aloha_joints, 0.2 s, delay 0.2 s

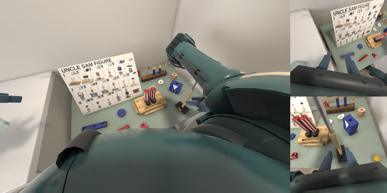R joints 88 14 130 134 134 109 -164, 255 -426 121, 71 8 -70, 12 -99 1, 40. L joints 109 74 -96 118 -83 63 4, 466 253 332, 43 -37 -82, -65 -76 0, 45. Torso joints 393. Base. Head -29 52. Camera 96 -36 574, 54 -30 -78, -48 -88 0
[1.897, 1.294, -1.683, 2.057, -1.440, 1.107, 0.074, 0.41, 1.530, 0.246, 2.260, 2.344, 2.334, 1.897, -2.866, 0.36, 0.393, 0.000, 0.000, 0.000, -0.500, 0.901]

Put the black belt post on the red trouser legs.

[1.897, 1.294, -1.683, 2.057, -1.440, 1.107, 0.074, 0.41, 1.560, 0.198, 2.290, 2.317, 2.379, 1.824, -2.821, 0.36, 0.393, 0.000, 0.000, 0.000, -0.500, 0.901]
